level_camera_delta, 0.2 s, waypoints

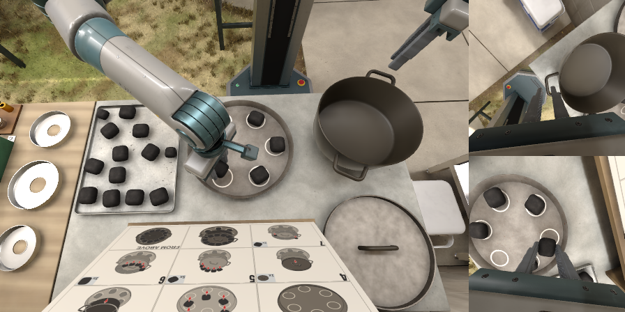R -62 563 175, 0 100 1, -50 1 -86, 43. L 402 460 425, -14 99 0, -45 -7 -89, 22. Camera 1426, -3 94 34, 100 3 0

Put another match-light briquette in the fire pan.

R509530489499497499490 L500500500
